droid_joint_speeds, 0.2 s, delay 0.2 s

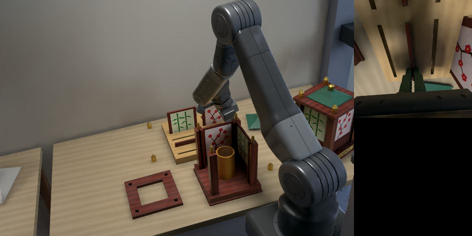R joints -11 51 90 -21 45 -61, 570 -23 49, -2 -26 -97, 100 -6 0, 5. Torso joints 450. Camera -479 452 899, 80 -20 -56, -31 -95 -10

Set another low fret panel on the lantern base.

[-0.01, -0.19, -0.03, 0.07, 0.20, -0.09, 1.00, 0.000]
